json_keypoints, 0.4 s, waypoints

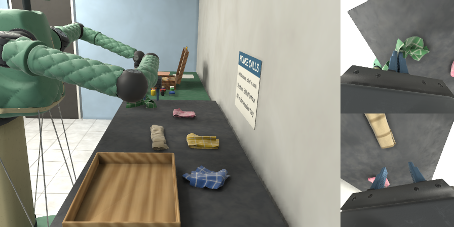R 617 143 1028, -1 25 -97, -100 -1 1, 59. L 501 647 977, 0 0 -100, 85 -53 0, 2. Base. Camera 720 -1458 1431, 0 96 -29, 100 1 2
{"right": {"points": [618.0, 113.3, 1144.5, 656.5, 143.4, 1028.0, 577.6, 142.9, 1028.5]}, "left": {"points": [500.6, 646.6, 1097.2, 510.2, 640.9, 977.2, 491.1, 652.8, 977.2]}, "base": [0.0, 0.0, 0.000]}

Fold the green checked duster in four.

{"right": {"points": [614.5, 96.4, 1140.3, 651.5, 150.3, 1032.8, 575.6, 149.7, 1033.2]}, "left": {"points": [522.1, 609.2, 1177.4, 530.8, 604.7, 1057.4, 512.7, 613.3, 1057.4]}, "base": [0.0, 0.1, 0.000]}
